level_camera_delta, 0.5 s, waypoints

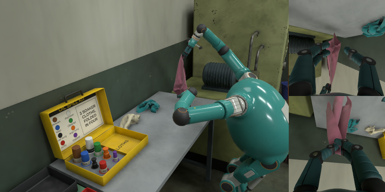R 291 372 1758, -48 85 22, -30 7 -95, 0, tips 0 -2 144, 12 1 146, -12 3 146. L 257 631 1543, -4 47 88, -100 0 -5, 35, tips 0 27 145, 12 -26 147, -12 -25 146. Base. Camera 1643, -2 37 93, 100 6 0

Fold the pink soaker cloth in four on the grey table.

R501500497476534506500t500530478i500475484m500477486 L500500500500500500499t500500500i500500500m500500501 B500500500
